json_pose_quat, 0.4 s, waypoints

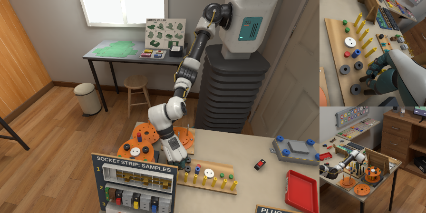R 591 -354 71, -1 0 -100, 81 59 -1, 7, tips 15 35 124, 24 56 125, 7 58 125, -10 40 61, -21 40 55. Base. Camera 954 -385 685, -76 -7 -65, -6 100 -4
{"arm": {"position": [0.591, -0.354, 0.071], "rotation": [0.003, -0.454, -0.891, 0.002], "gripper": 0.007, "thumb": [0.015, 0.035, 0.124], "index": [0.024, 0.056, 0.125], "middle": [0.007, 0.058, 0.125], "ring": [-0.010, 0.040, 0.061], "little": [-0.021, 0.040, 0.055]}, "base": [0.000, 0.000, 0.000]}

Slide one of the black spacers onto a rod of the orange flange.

{"arm": {"position": [0.580, -0.353, 0.113], "gripper": 0.000, "thumb": [0.016, 0.043, 0.122], "index": [0.023, 0.052, 0.124], "middle": [0.006, 0.055, 0.124], "ring": [-0.010, 0.041, 0.058], "little": [-0.021, 0.041, 0.052]}}
